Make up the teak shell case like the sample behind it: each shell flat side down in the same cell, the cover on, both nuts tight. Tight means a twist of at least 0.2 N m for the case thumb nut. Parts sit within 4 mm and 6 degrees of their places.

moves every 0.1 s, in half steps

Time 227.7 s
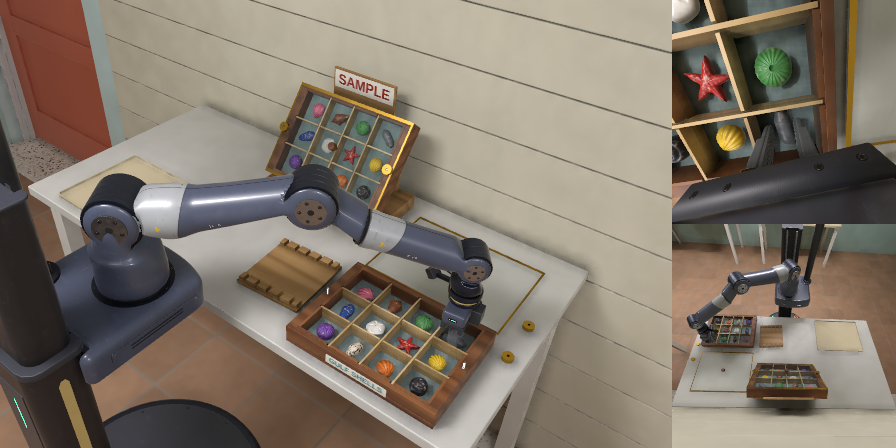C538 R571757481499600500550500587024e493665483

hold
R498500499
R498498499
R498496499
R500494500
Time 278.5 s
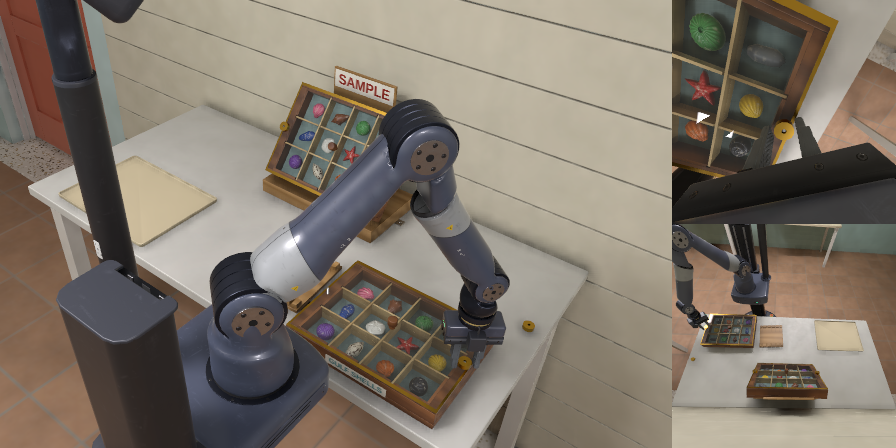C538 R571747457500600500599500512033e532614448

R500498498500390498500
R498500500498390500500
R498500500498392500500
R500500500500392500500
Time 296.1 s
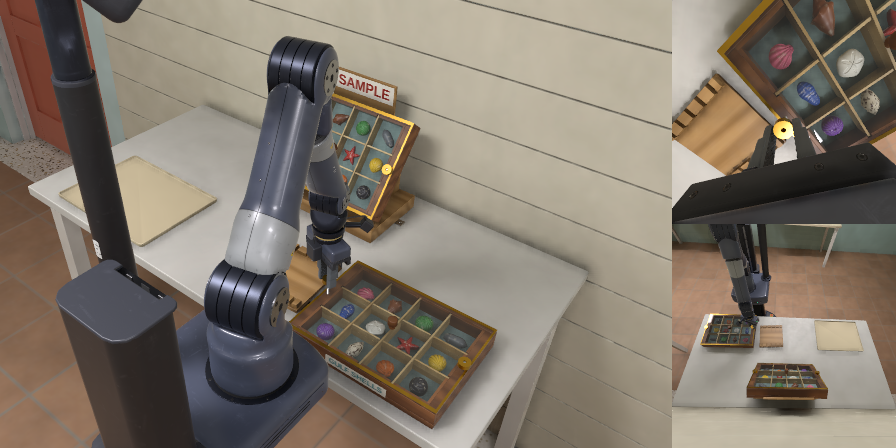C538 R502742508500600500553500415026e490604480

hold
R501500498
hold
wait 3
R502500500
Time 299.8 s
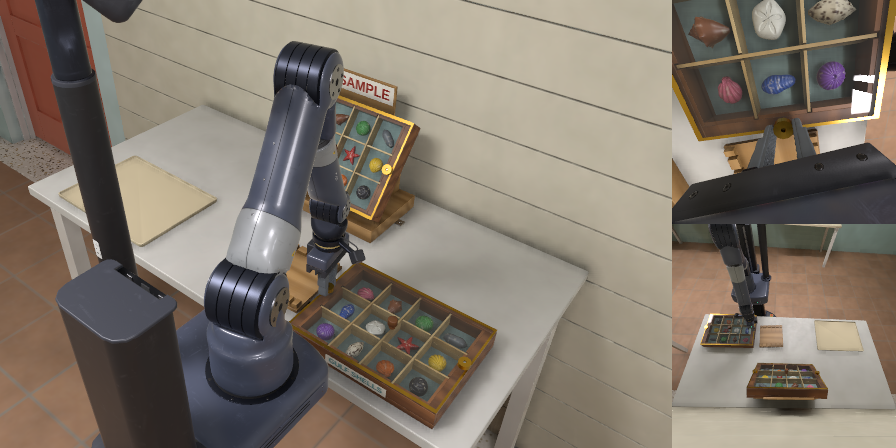C538 R502747508500600499446499416026e492607484

R503500497500600500500
R503500497500602500500
R503500495500602500500
R503500495500598500500
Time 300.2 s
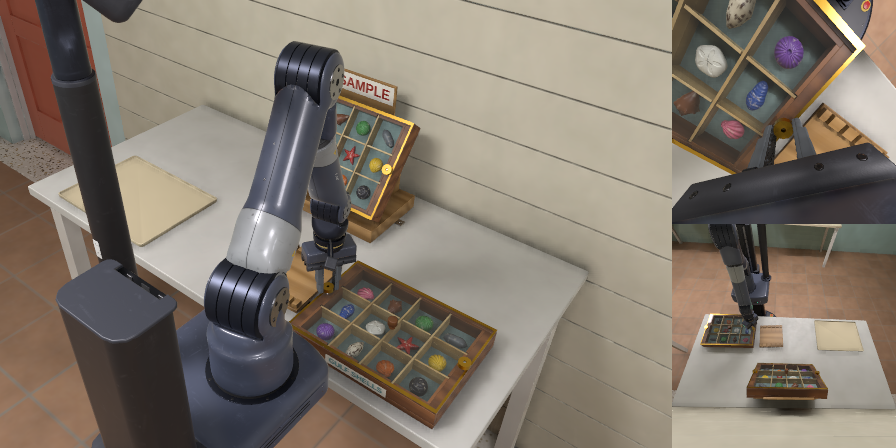C538 R502747508500600500403500475025e492607484

R501500496500580500500
R501500496500558498500
R501500496498532499500
R501500496498512500500
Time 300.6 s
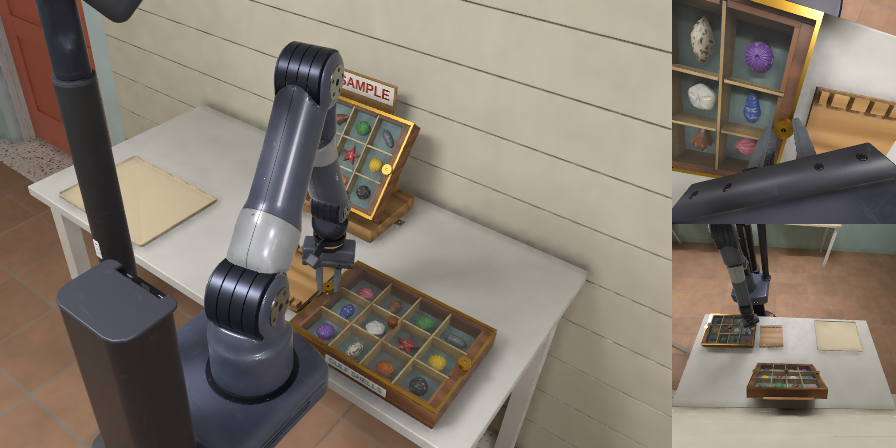C538 R502747508500600499401500511025e492607485

hold
hold
R501500496500478500510
R499500496500452500507
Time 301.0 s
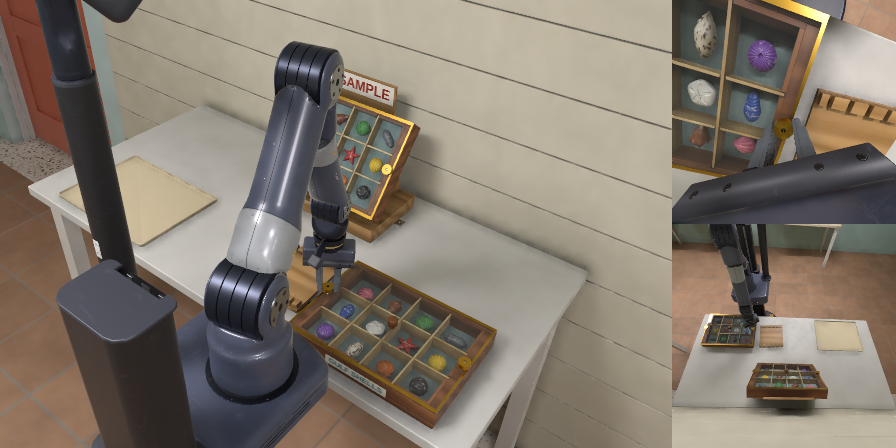C538 R502747508500600500400500500025e492607485

R499500496500422500500
R499500494500402500500
R501500494500392500500
R501500496500390500500
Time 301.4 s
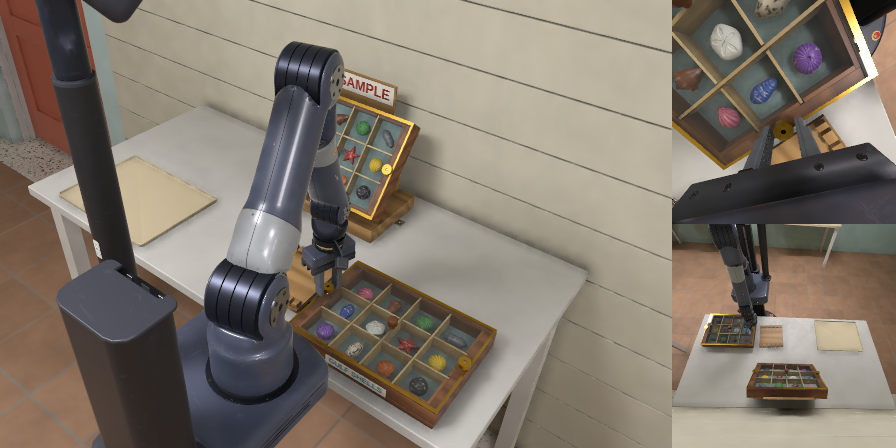C538 R502747508500600500425500434032e492607484

R500500498500390500500
R500500498500390500500
R500498498500392500500
R501498498500392500500
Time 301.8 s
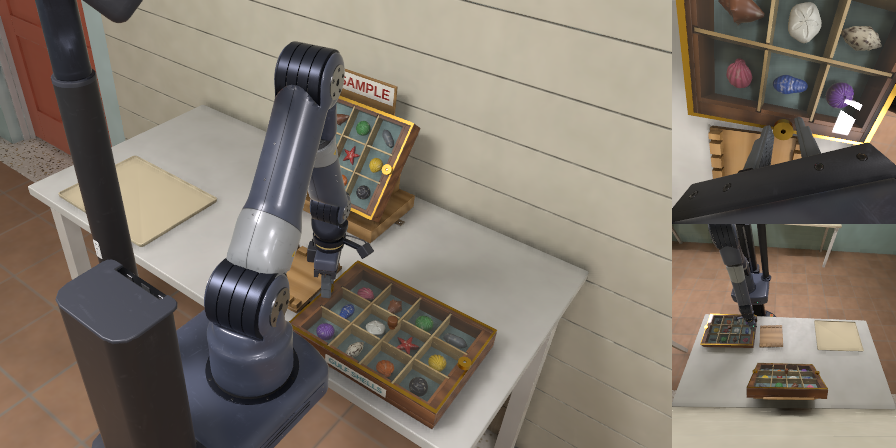C538 R502747508500600500496500400032e492607484

R501498498500390500500
R501500498500390500500
R500500498500392500500
R500500498500392500500
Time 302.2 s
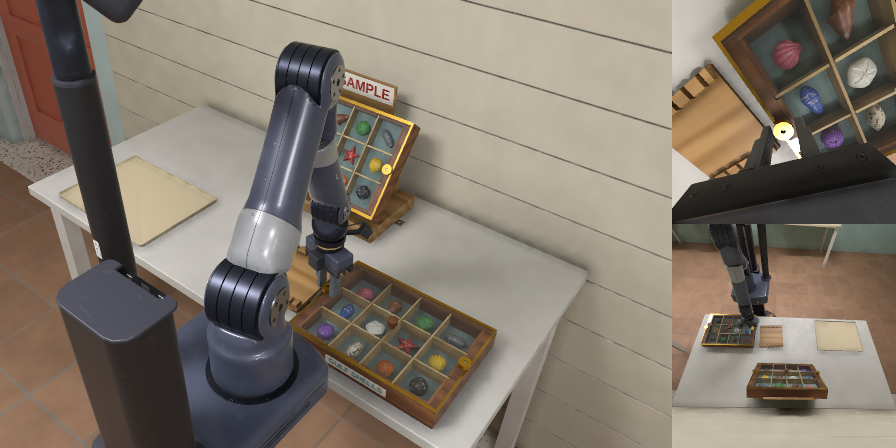C538 R502747508500600500570500429032e492607484

R501498498500392500500
R501498498500390498500
R501500498500390498500
R500500498500390500500
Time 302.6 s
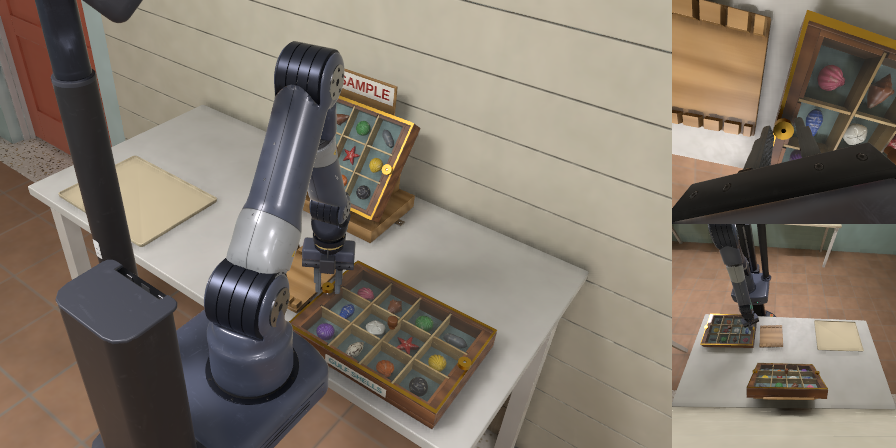C538 R502747508500600499600500503032e492607484

R502498500500392500500
R502498500500392500500
R500500500500392500500
R500500498500390500500
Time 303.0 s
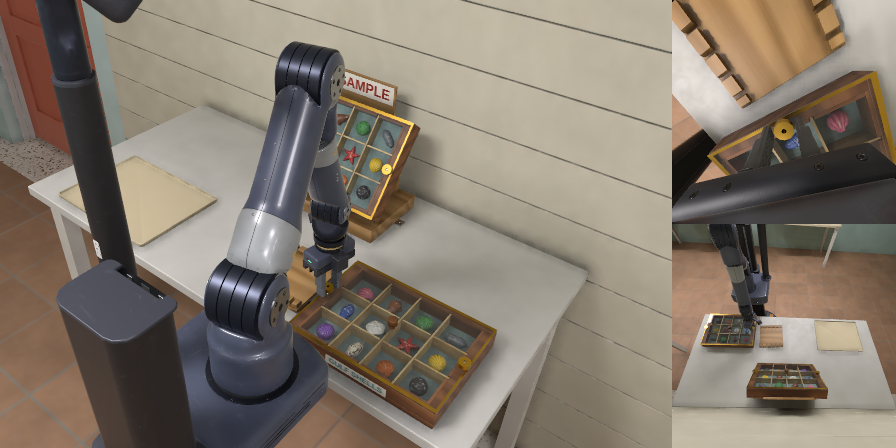C538 R502747508500600500567500574032e492607484

R500498498500390500500
R500498498500392500500
R500500500500392500500
R500500500500390500500
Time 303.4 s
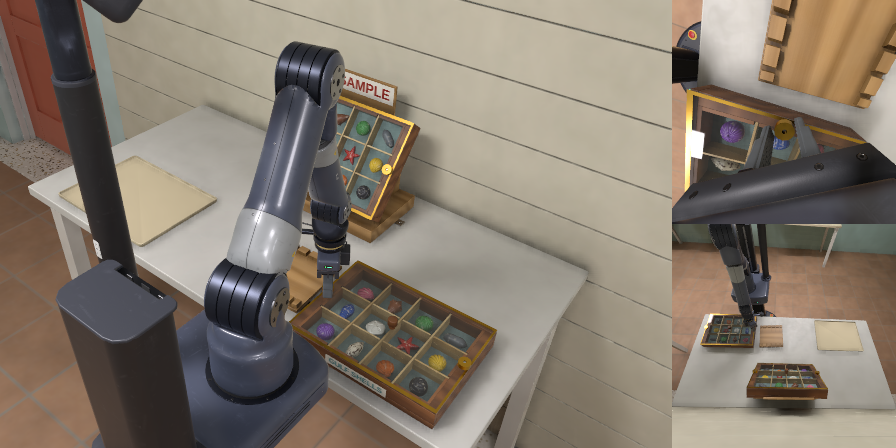C538 R502747508500600499492501600032e492607484

R501500498500390500500
R501498498500396500500
R500498498500414500500
R500498498500440500483
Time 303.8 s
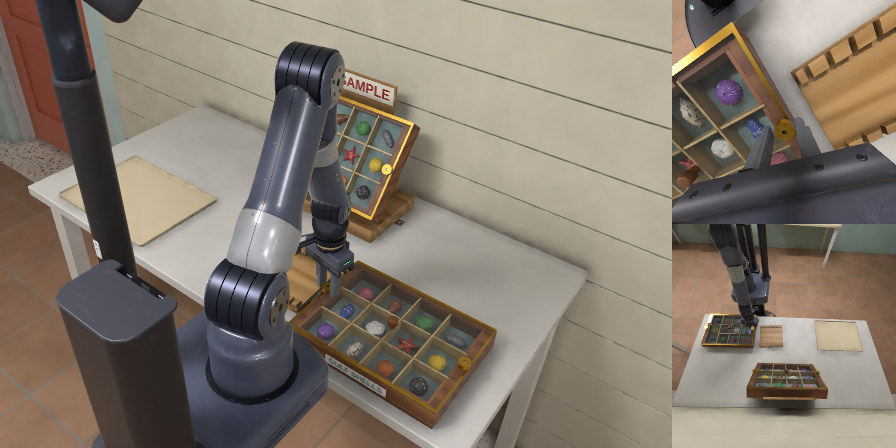C538 R502747508500600499430500571032e492607484

R500500498500488500500
R500500498500536500500
R501500498500574500500
R501500498500598500500
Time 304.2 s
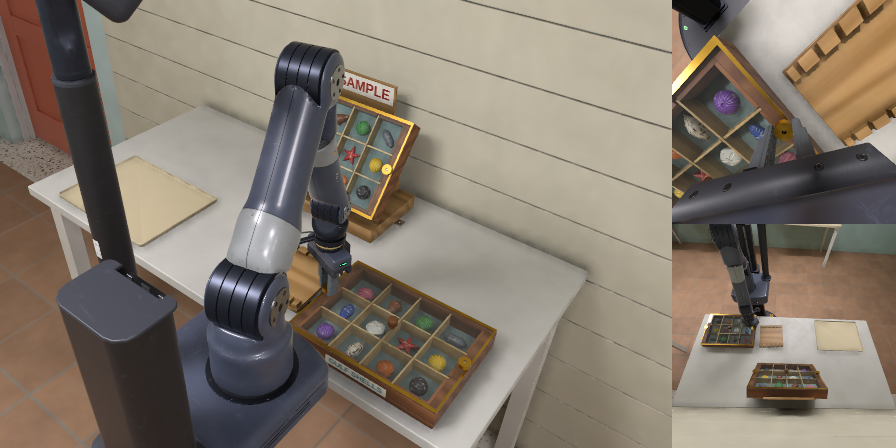C538 R502747508500600499457501590025e492607484

R501500498500608500500
R501500498500610500500
R501500498500610500500
R501500498500610498500
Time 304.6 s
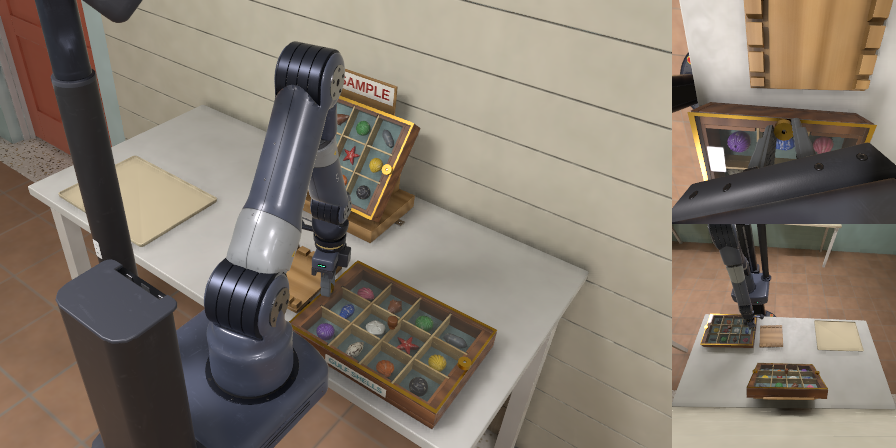C538 R502747508500600499536501593025e492608484

R501500498500610498500
R500500498500610500500
R500500498502608500500
R500500498502610500500
